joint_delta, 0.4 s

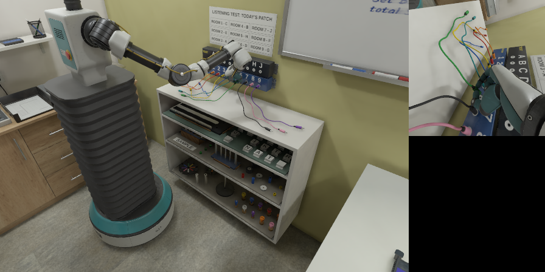R joints 41 35 63 68 -88 -114, 588 -422 963, 55 -5 -83, -3 100 -7, 2, tips 17 35 107, 18 57 109, 6 46 62, -10 43 55, -23 42 51. Torso joints 408. Base. Camera -493 -1199 1549, 59 56 -58, 68 -74 -3

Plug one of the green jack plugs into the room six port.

R525485439489514454498t502512493i502489493m500500500r499500500l500500500 B500500500
